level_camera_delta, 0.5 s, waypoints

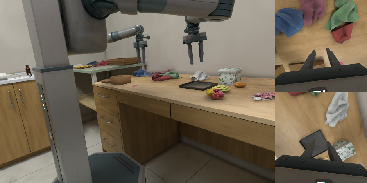R 362 86 1041, 10 99 4, 99 -10 6, 50. L 26 81 1394, 0 100 0, 63 0 -78, 49. Base. Camera 962, -2 23 97, 100 9 0

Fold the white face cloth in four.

R556592579500429491497 L500500500500500500501 B500500500
